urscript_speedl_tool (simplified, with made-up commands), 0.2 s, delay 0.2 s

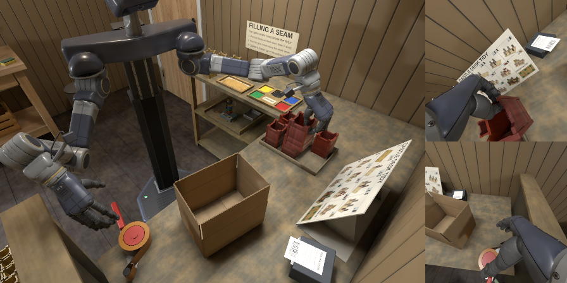R -312 559 377, 36 86 37, 52 14 -85, 96, tips 15 -12 123, 21 106 124, 4 107 125, -13 107 122, -29 105 102. L 327 547 651, -4 98 18, -71 -16 69, 3, tips 15 -38 124, 23 -55 126, 6 -55 125, -10 -43 56, -22 -42 51. Base. Camera 862, -2 67 74, 100 3 0

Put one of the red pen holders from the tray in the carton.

right: speedl(in_tool([-0.002, 0.000, 0.000, 0.00, 0.00, 0.00]), a=5)
right: rq_move(0)
right: set_thumb([0.000, 0.000, 0.000])
right: set_index([0.000, 0.000, 0.000])
right: set_middle([0.000, 0.000, 0.000])
right: set_ring([0.000, 0.000, 0.000])
right: set_little([0.000, 0.000, 0.000])
left: speedl(in_tool([0.227, 0.071, -0.084, 0.04, -0.04, 0.19]), a=5)
left: rq_move(255)
left: set_thumb([0.000, 0.000, 0.000])
left: set_index([0.000, 0.000, 0.000])
left: set_middle([0.000, 0.000, 0.000])
left: set_ring([0.000, 0.000, 0.000])
left: set_little([0.000, 0.000, 0.000])
set_base([0.000, 0.000, 0.00])
